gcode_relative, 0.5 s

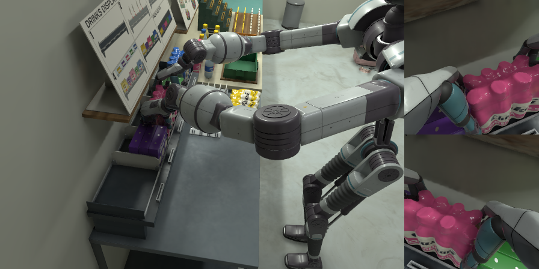R 866 -86 228, 1 27 -96, 100 2 1, 70, tips 18 -3 154, 20 118 155, 8 56 78. L 866 99 225, 2 -27 -96, -100 -2 -2, 68, tips 14 3 154, 20 -116 156, 8 -55 79. Base. Camera 562 1095 1089, 8 -74 -67, -99 -15 5

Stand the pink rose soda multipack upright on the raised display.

T1 G91 G1 X0.0 Y0.0 Z0.0 A0.0 B0.0 C0.0 S84.5
T1 M100 (thumb) 2.9 -9.1 -2.8
T1 M100 (index) 1.7 11.5 -2.0
T1 M100 (middle) 0.0 -1.3 12.5
T2 G91 G1 X0.0 Y0.0 Z0.0 A0.0 B0.0 C0.0 S86.2
T2 M100 (thumb) 7.0 9.2 -1.6
T2 M100 (index) 1.8 -17.4 -4.8
T2 M100 (middle) 0.0 0.8 12.5
